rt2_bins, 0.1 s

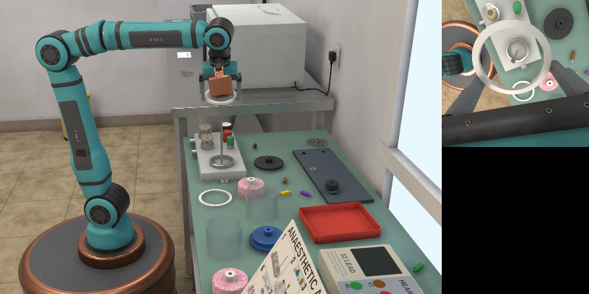R 492 15 297, -2 21 -98, 100 9 0, 106. Base. Camera 685 -1605 849, -11 90 -41, 99 11 -1

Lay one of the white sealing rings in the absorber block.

0 128 128 113 128 128 128 14 128 128 128
